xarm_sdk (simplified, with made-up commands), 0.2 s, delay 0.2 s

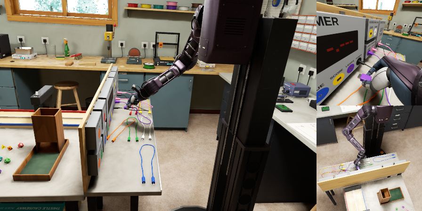R 408 -337 112, 55 9 -83, 17 -99 0, 5, tips 13 28 104, 13 53 106, 6 38 54, -8 35 48, -19 34 44. Base. Camera 361 859 611, -10 -92 -38, -100 8 6
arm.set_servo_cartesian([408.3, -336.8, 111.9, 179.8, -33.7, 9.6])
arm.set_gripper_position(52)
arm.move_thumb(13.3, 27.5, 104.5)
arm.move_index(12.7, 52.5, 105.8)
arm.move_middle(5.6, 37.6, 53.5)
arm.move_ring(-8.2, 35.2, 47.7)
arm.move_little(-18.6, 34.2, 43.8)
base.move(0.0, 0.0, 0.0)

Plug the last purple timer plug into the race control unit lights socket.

arm.set_servo_cartesian([441.6, -358.2, 80.2, 179.6, -33.9, 0.4])
arm.set_gripper_position(0)
arm.move_thumb(15.3, 43.7, 98.5)
arm.move_index(16.0, 36.3, 100.0)
arm.move_middle(5.6, 37.6, 52.5)
arm.move_ring(-8.2, 36.4, 46.7)
arm.move_little(-17.6, 35.2, 42.8)
base.move(0.0, 0.2, 0.0)
